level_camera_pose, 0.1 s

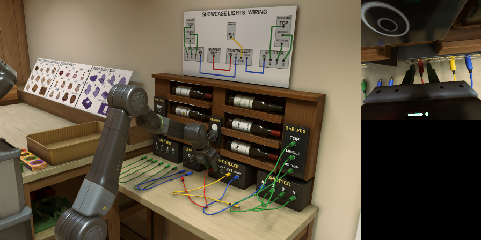R 150 574 1318, 36 85 38, 72 0 -70, 30. Base. Camera 1414, 0 26 97, 100 -1 0
R538644580536585538572500430030 B500500500

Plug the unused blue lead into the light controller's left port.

R536639578
